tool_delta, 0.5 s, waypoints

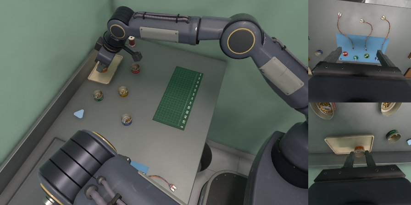R -190 567 540, -45 88 13, -28 0 -96, 34. L -84 470 72, 0 100 0, -37 0 -93, 110. Camera 622, 0 83 55, 100 0 0

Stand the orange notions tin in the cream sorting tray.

R512500522500500500495 L500500500500500500500
